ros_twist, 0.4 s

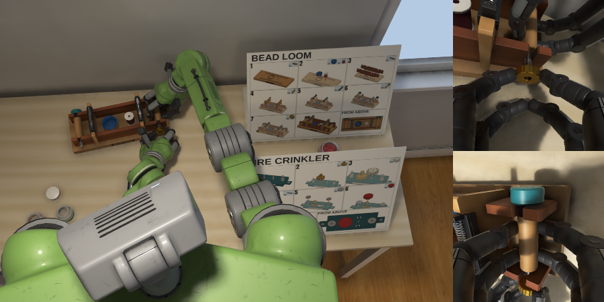R 621 79 47, -8 49 -87, 15 -85 -50, 15, tips 18 -16 145, 18 16 145, -18 16 145, -18 -16 145. L 539 63 38, 74 -10 -67, 16 -93 32, 22, tips 18 18 147, 18 -20 147, -18 -7 143, -18 7 143. Base. Camera -89 -91 1469, 37 -2 -93, -6 -100 0

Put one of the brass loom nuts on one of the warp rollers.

right_twist: {linear: {x: 0.000, y: 0.000, z: 0.000}, angular: {x: 0.00, y: 0.00, z: 0.00}}
right_gripper: {position: 0.000}
right_thumb: {thumb_x: 0.000, thumb_y: 0.000, thumb_z: 0.000}
right_index: {index_x: 0.000, index_y: 0.000, index_z: 0.000}
right_middle: {middle_x: 0.000, middle_y: 0.000, middle_z: 0.000}
right_ring: {ring_x: 0.000, ring_y: 0.000, ring_z: 0.000}
left_twist: {linear: {x: 0.014, y: 0.001, z: -0.002}, angular: {x: 0.00, y: 0.00, z: 0.00}}
left_gripper: {position: 0.006}
left_thumb: {thumb_x: 0.000, thumb_y: -0.021, thumb_z: -0.009}
left_index: {index_x: 0.000, index_y: 0.028, index_z: -0.017}
left_middle: {middle_x: 0.000, middle_y: 0.024, middle_z: -0.011}
left_ring: {ring_x: 0.000, ring_y: -0.027, ring_z: -0.014}
cmd_vel: {linear: {x: 0.000, y: 0.000}, angular: {z: 0.000}}
